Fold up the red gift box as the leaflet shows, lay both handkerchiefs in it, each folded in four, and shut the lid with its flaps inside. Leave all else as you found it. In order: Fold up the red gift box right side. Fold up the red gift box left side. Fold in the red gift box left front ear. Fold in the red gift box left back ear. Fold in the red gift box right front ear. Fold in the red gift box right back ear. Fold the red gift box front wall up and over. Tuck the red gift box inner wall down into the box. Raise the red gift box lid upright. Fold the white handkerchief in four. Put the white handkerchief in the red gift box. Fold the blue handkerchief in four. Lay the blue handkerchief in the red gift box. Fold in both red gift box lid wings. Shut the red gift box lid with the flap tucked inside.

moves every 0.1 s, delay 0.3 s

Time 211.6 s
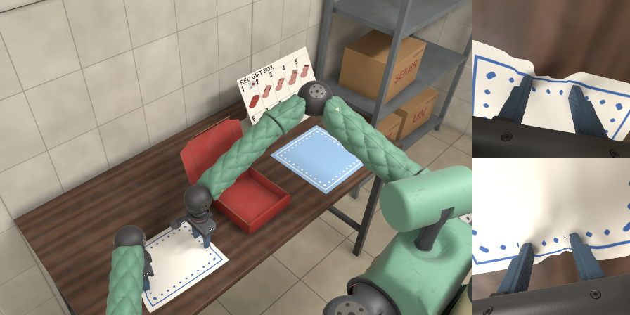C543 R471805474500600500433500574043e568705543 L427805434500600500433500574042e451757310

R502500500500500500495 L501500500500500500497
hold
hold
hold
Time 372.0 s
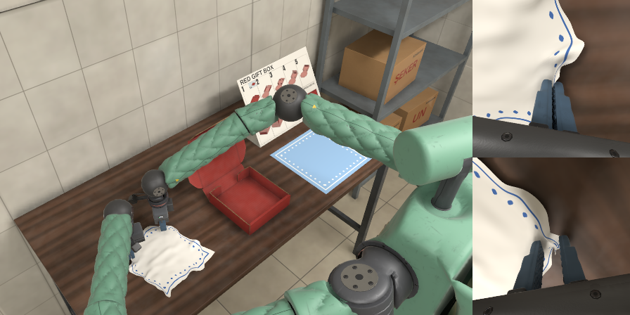C543 R436805490500600500476500597021e547700530 L414805458500600500409500458002e442733336

R503500497
R502500497
R502500498
hold
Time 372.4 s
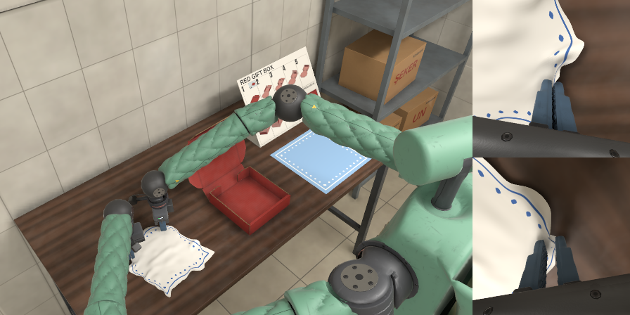C543 R437805489500600500476500597013e547700530 L414805458500600500409500458002e442733336

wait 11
R501501501500500500506
R501501501500500500509
R501501502
R501501503500500501508
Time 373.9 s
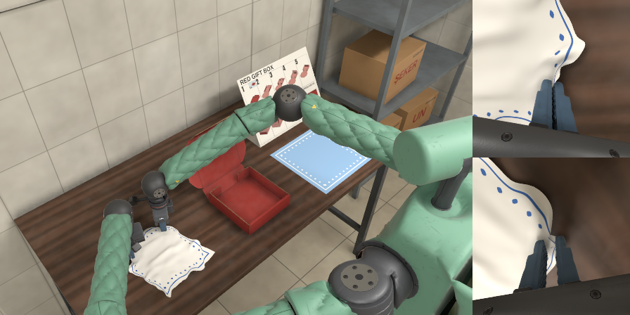C543 R437805488500600500476500597013e547699530 L414805458500600500409500458002e442733336

R501501503
R501501503500500500504
R501501503
R501501502500500500504
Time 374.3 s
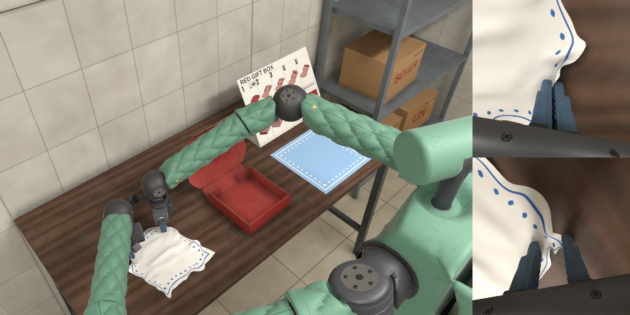C543 R437805489500600500476500597027e547700530 L414805458500600500409500458002e442733336

R501501503
R501501503500500500504
R501501503
R501501502500500500504
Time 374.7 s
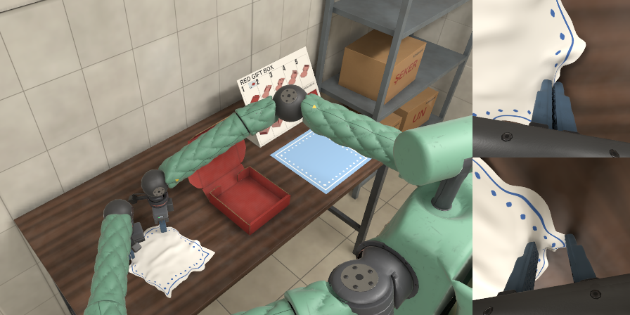C543 R436805490500600500476500597034e547700530 L414805458500600500409500458002e442733336

R501501503
R501501503500500501504
R501501503
R501501503500500500504
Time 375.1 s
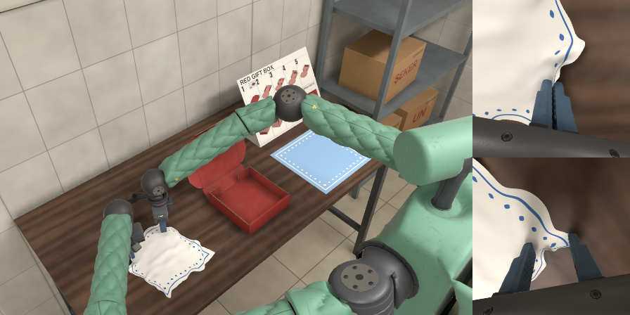C543 R436805491500600500476500597042e547700530 L414805458500600500409500458002e442733336

R501501503
R501501503500500500504
R501501503
R501501503
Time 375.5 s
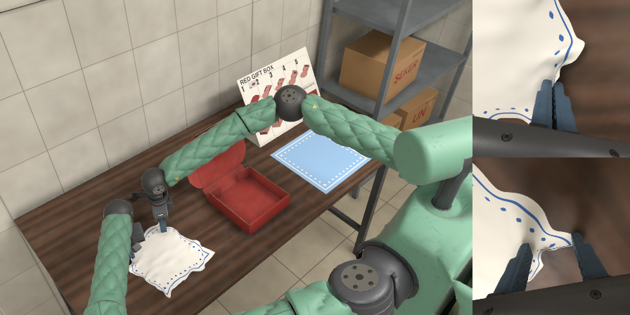C543 R436805492500600500476500597050e548700531 L414805458500600500409500458002e442733336

hold
hold
hold
R501499501
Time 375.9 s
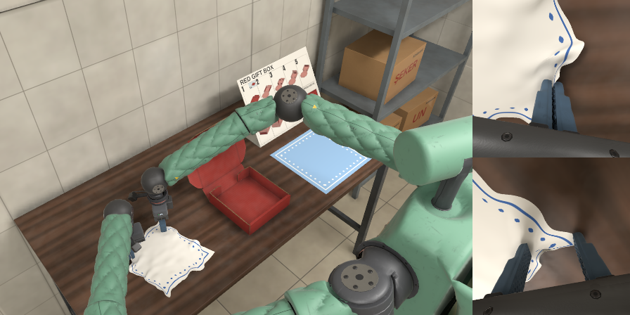C543 R436805493500600500476500597053e548701531 L414805458500600500409500458002e442733336

R501497501
R502495501
R502494500500499500500
R501493500500494500497
R501494500500488500500
R501495501500485500500
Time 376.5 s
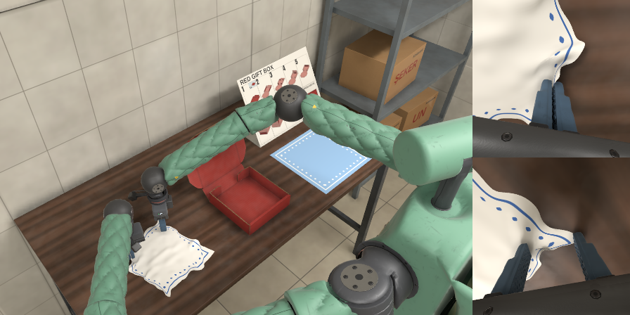C543 R436805493500600500476500597054e548700531 L414805458500600499409500458002e442733336

R501496501500484501500
R501496501500484501500
R501495502500483500500e495508494
R501496501500482500500e495509494
